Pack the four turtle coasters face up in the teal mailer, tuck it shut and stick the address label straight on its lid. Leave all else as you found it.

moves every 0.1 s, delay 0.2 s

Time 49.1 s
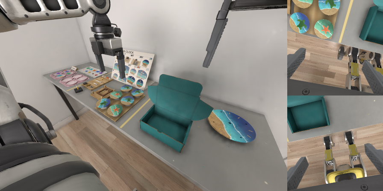C536 R541515290500600500584500445110e580473232 L465540344500600500584500445110e404495304

R500499498 L501499499
hold
hold
hold
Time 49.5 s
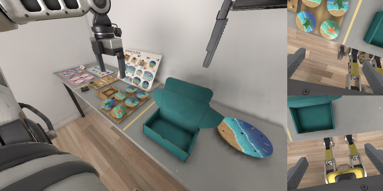C536 R541515289500600500584500445110e580473229 L465540344500600500584500445110e405495305

hold
R494500500501504508494
R487499499502509518500
R482496499503514526500
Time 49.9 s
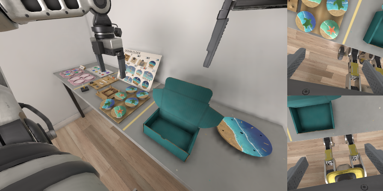C536 R540515289492600501581508442104e581473229 L465540344500600500584500445110e405495305

R479491499503518532500e529514483
R480486499500519534500e529516481
R483481499498520534500e528518481
R487476499496520534500e527519480
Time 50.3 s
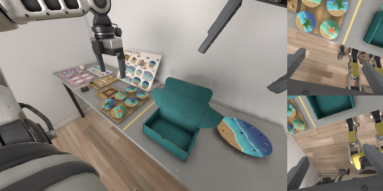C536 R531510289449585511551541424104e593479223 L465540344500600500584500445110e405495305

R492472499495520534500e525519478
R498469500493520534500e523520478
R503468501492519534500e521521477
R509468501490518534500
